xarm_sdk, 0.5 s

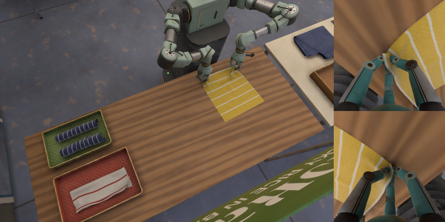R 401 -151 29, 21 -1 -98, -98 0 -21, 0, tips 0 -6 148, 6 7 148, -4 7 148. L 404 108 28, 21 0 -98, 98 -1 21, 0, tips 0 9 148, 6 -5 149, -4 -5 147. Base. Camera 933 -688 1203, -34 16 -93, 42 91 1
right.set_servo_cartesian([401.1, -150.9, 29.4, -168.0, -0.3, -90.3])
right.set_gripper_position(0)
right.move_thumb(0.0, -6.2, 148.1)
right.move_index(6.3, 6.6, 147.9)
right.move_middle(-4.2, 7.0, 147.7)
left.set_servo_cartesian([404.0, 108.1, 28.0, 167.6, -0.1, 89.5])
left.set_gripper_position(0)
left.move_thumb(0.0, 8.9, 148.2)
left.move_index(6.0, -5.4, 148.9)
left.move_middle(-4.2, -4.6, 147.3)
base.move(0.0, 0.0, 0.0)

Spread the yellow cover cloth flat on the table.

right.set_servo_cartesian([396.1, -151.4, 24.9, -168.3, -0.5, -90.3])
right.set_gripper_position(127)
right.move_thumb(0.0, 14.5, 135.4)
right.move_index(-17.3, -9.5, 129.5)
right.move_middle(17.7, -10.2, 129.3)
left.set_servo_cartesian([398.7, 108.6, 23.5, 168.1, -0.2, 89.5])
left.set_gripper_position(130)
left.move_thumb(0.0, -12.5, 135.5)
left.move_index(-20.3, 11.9, 129.0)
left.move_middle(17.6, 10.4, 129.1)
base.move(0.0, 0.1, 0.0)
